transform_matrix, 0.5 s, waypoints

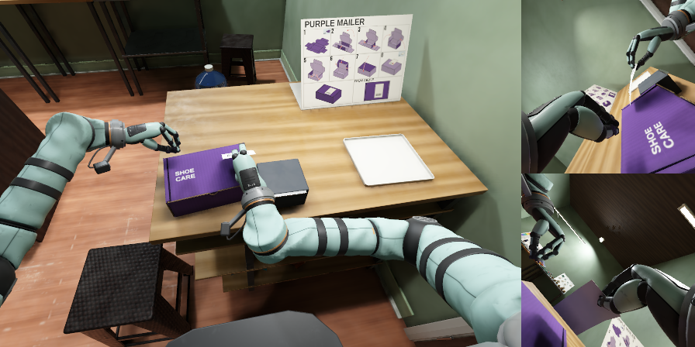R 490 -34 988, 89 3 -46, 46 12 88, 0, tips 13 36 104, 17 45 105, 3 44 105. L 573 119 953, 7 -52 -85, -28 81 -52, 0, tips 12 -33 104, 18 -40 105, 4 -41 105. Base. Head -10 46. Camera 124 -14 1387, 61 -12 -79, -17 -99 2
right matrix: -0.081 0.456 0.886 0.490 0.992 0.123 0.027 -0.034 -0.096 0.882 -0.462 0.988; gripper: 0.000; thumb: 0.013 0.036 0.104; index: 0.017 0.045 0.105; middle: 0.003 0.044 0.105
left matrix: -0.957 -0.282 0.067 0.573 -0.274 0.808 -0.522 0.119 0.093 -0.518 -0.850 0.953; gripper: 0.000; thumb: 0.012 -0.033 0.104; index: 0.018 -0.040 0.105; middle: 0.004 -0.041 0.105
base: 0.000 0.000 0.000
head: -0.173 0.802

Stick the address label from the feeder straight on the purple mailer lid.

right matrix: -0.091 0.456 0.885 0.517 0.991 0.130 0.034 0.032 -0.100 0.880 -0.464 0.982; thumb: 0.013 0.045 0.101; index: 0.017 0.038 0.102; middle: 0.003 0.041 0.104
left matrix: -0.954 -0.293 0.069 0.573 -0.285 0.801 -0.526 0.119 0.099 -0.522 -0.847 0.953; thumb: 0.012 -0.037 0.103; index: 0.018 -0.041 0.105; middle: 0.004 -0.040 0.105
